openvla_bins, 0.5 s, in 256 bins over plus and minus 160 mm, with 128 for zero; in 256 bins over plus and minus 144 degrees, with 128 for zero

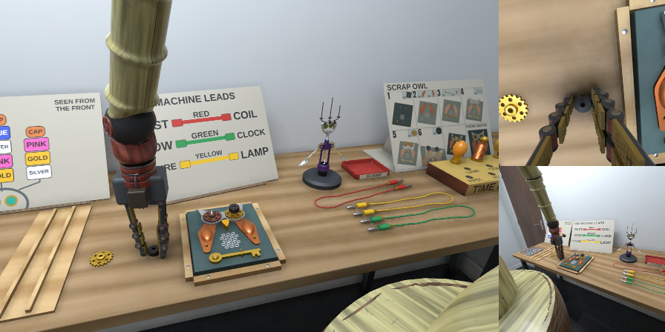R -207 171 643, -1 89 45, 99 -6 13, 30. Base. Camera 463, 1 -89 -45

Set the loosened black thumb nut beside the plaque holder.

130 106 120 128 130 129 59 128 128 128
